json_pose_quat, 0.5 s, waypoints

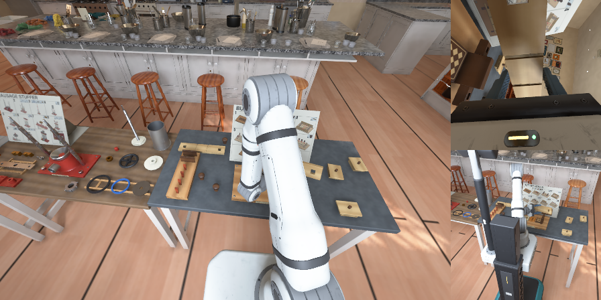R 507 -66 960, 66 -74 -13, 30 10 95, 60. Base. Camera 4 157 1563, 69 6 -72, 8 -100 0
{"arm": {"position": [0.507, -0.066, 0.960], "rotation": [0.643, 0.655, 0.369, 0.144], "gripper": 0.060}, "base": [0.000, 0.000, 0.000]}

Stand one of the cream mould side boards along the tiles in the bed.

{"arm": {"position": [0.499, 0.003, 0.916], "rotation": [0.611, 0.608, 0.360, 0.357], "gripper": 0.050}}
